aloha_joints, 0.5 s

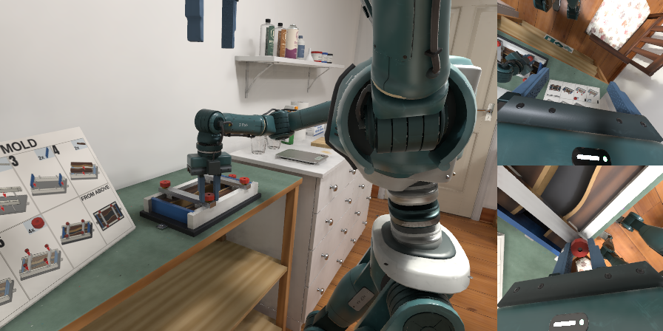R joints 67 17 -74 89 -112 98 116, 462 -30 923, 0 0 -100, -74 -67 0, 29. L joints -11 136 47 101 -38 103 -138, 332 252 1309, 0 0 -100, 0 100 0, 110. Torso joints 431. Base. Camera 125 728 1262, 28 -92 -28, -95 -30 4
[-0.191, 2.375, 0.818, 1.757, -0.670, 1.803, -2.416, 1.00, 1.177, 0.289, -1.286, 1.551, -1.954, 1.715, 2.019, 0.26, 0.431, 0.000, 0.000, 0.000]

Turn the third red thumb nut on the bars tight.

[-0.190, 2.375, 0.819, 1.755, -0.669, 1.806, -2.418, 1.00, 1.111, 0.259, -1.187, 1.546, -2.034, 1.791, 2.793, 0.18, 0.430, 0.000, 0.000, 0.000]
